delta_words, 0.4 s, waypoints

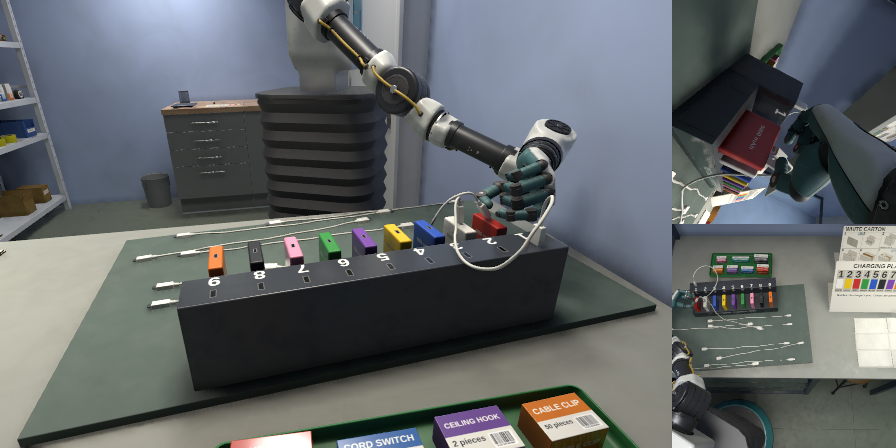R 220 212 545, -93 26 -25, 26 1 -97, 10, tips 17 29 106, 18 65 108, 7 44 74, -10 40 66, -22 39 59. Base. Camera 347, -1 39 92, 100 2 0

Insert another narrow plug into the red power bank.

R left 4 up 1 near 1 tipaway 7 ccw 2 tipright 24 open 1t500499500i500500500m500500500r500500500l500500500
